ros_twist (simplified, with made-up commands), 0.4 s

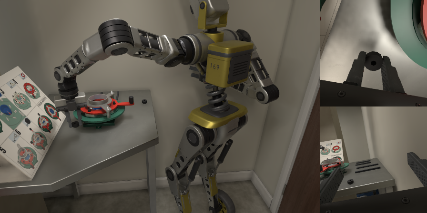R 256 -110 138, 60 76 25, 78 -63 5, 110. L 194 598 69, 1 0 -100, -22 -98 -1, 27. Base. Camera -626 771 514, 72 -53 -44, -59 -80 -1

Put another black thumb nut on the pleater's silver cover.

right_twist: {linear: {x: 0.000, y: 0.000, z: 0.000}, angular: {x: 0.00, y: 0.00, z: 0.00}}
right_gripper: {position: 0.110}
left_twist: {linear: {x: -0.019, y: -0.136, z: 0.132}, angular: {x: 0.00, y: 0.01, z: 0.69}}
left_gripper: {position: 0.000}
cmd_vel: {linear: {x: 0.000, y: 0.000}, angular: {z: 0.000}}
